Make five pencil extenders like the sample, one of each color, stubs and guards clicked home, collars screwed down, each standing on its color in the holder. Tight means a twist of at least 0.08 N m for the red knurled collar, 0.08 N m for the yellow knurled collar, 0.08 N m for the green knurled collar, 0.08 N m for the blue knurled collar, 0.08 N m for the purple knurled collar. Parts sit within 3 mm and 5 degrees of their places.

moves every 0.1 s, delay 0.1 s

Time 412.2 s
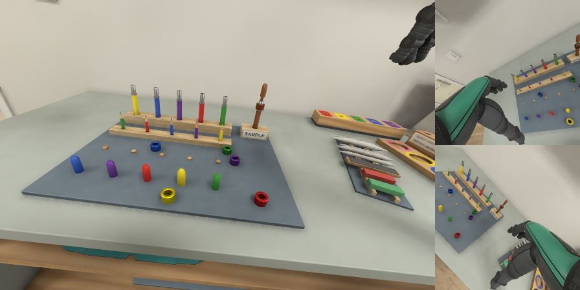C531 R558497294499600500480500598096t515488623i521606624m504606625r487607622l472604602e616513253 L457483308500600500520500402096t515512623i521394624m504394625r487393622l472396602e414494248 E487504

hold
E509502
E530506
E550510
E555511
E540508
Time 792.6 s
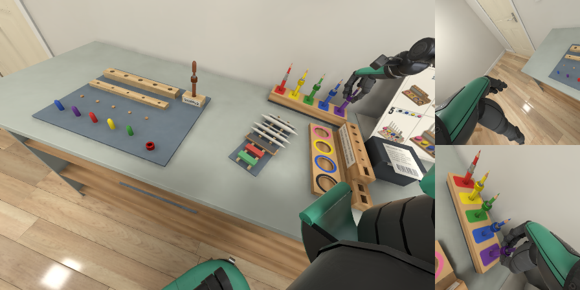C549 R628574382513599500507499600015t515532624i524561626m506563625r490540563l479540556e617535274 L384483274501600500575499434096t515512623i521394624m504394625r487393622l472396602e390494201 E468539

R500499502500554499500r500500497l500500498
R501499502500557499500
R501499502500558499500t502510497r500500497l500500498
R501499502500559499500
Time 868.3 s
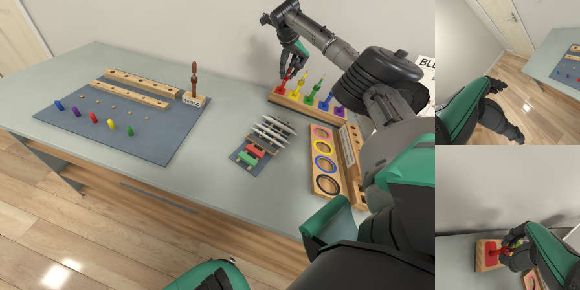C549 R574575410509599490580499560018t517532625i524562625m506567627r490542556l478541551e581534317 L384483274501600500575499434096t515512623i521394624m504394625r487393622l472396602e390494200 E468539

R500501497500443501500m500502499
R500500498500440501500t500498500m500500499r500500501l500500501
R501500498500441501500t499498500m500498500r500498503l501499504
R502499498500445501500i500501500m500498500r500498506l500499503
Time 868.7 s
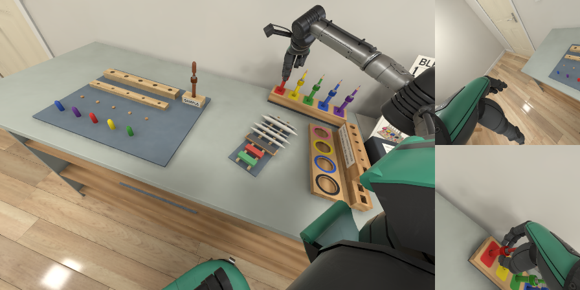C549 R574575410514599499513499599022t516530625i524565625m506568626r490542556l478541552e598534305 L384483274501600500575499434096t515512623i521394624m504394625r487393622l472396602e390494200 E468539

R502499499500449501500r500499504l501497504
R502499500500452502500t499499500m500499499r500500503l501498503
R502499500500453502500r500500502l501499503
R502498501501453502500r500500502e480500518
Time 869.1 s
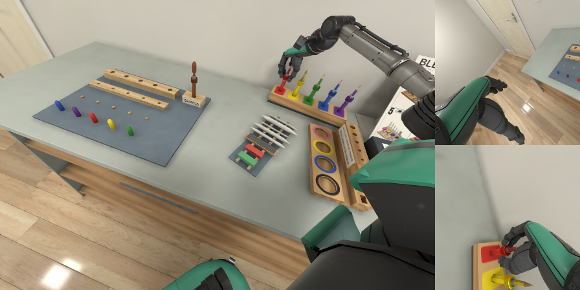C549 R575575409511599508444499583023t515528625i524566625m506566625r490540562l479539556e598534305 L384483274500600500575499434096t515512623i521394624m504394625r487393622l472396602e390494201 E468539

R501498501501464502500r500500502l500500502
R500497501501482501500r500500502
Rr500500502l500500502
Rr500500502
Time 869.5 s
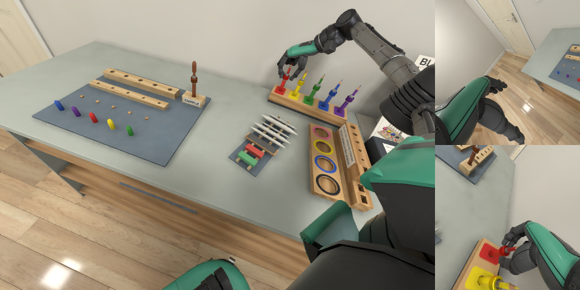C549 R575574410506599513415498553023t515528625i524566625m506566625r490540564l479539558e592534310 L384483274500600500575499434096t515512623i521394624m504394625r487393622l472396602e390494200 E468539

hold
hold
R500500500500502500500t500504500i500496500m500497500
R499501499500506500500t500506500i500495500m500495500
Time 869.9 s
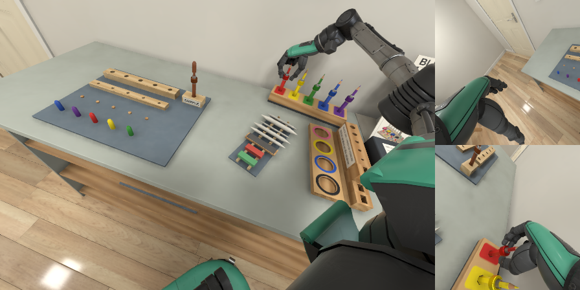C549 R575574410506599513416498553023t515528625i524566625m506566625r490540566l479539560e592534310 L384483274500600500575500434096t515512623i521394624m504394625r487393622l472396602e390494200 E468539

R499501499500521500500i500495500
R499500499500536501500t500501500i499494500m501500500
R499499500500544501500t500502500i499498500m500499500
R498500500500546501500t501506498i499498499m500496498l500500499
